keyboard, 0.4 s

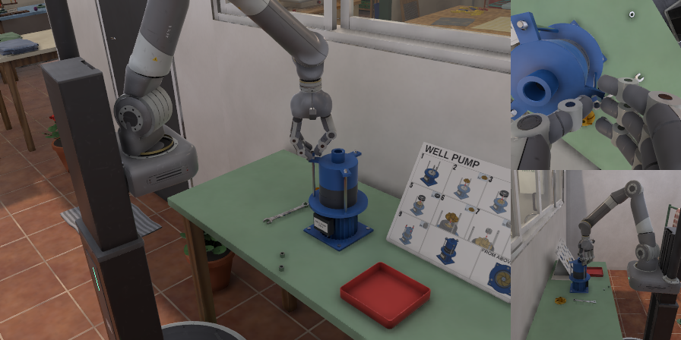R 114 622 1332, 0 100 0, -99 0 10, 8, tips 0 -16 176, 30 11 177, 0 16 179, -30 11 177. Camera 891, -4 45 89, 100 8 0

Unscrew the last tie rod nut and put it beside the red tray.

> r2 x8
